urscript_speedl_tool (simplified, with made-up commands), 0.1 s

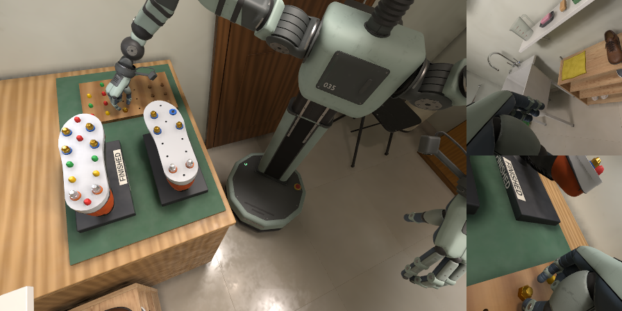R -297 680 598, 0 100 0, -61 0 -79, 15, tips 12 20 104, 13 59 105, 5 36 62, -8 34 55. L 349 357 76, 0 100 0, 38 0 92, 81, tips 13 10 103, 18 -89 104, 3 -89 105, -11 -90 102. Base. Camera 737, 13 84 52, 99 -15 0

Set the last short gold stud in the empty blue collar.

right: speedl(in_tool([-0.006, -0.005, 0.037, 0.00, 0.00, 0.00]), a=5)
right: rq_move(208)
right: set_thumb([0.000, 0.000, 0.000])
right: set_index([0.000, 0.000, 0.000])
right: set_middle([0.000, 0.000, 0.000])
right: set_ring([0.000, 0.000, 0.000])
left: speedl(in_tool([0.000, 0.000, 0.000, 0.00, 0.00, 0.00]), a=5)
left: rq_move(0)
left: set_thumb([0.000, 0.000, 0.000])
left: set_index([0.000, 0.000, 0.000])
left: set_middle([0.000, 0.000, 0.000])
left: set_ring([0.000, 0.000, 0.000])
set_base([0.000, 0.000, 0.00])
